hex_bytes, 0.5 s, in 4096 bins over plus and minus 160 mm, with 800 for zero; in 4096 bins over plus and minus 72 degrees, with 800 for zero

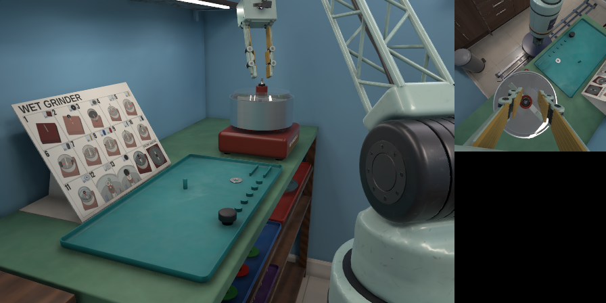R 119 117 1267, 8 95 -30, -96 0 -28, 45. Base. Camera 408, 0 31 95, 100 0 0

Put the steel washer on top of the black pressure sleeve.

B53A8CABF80978B802BE9800800800
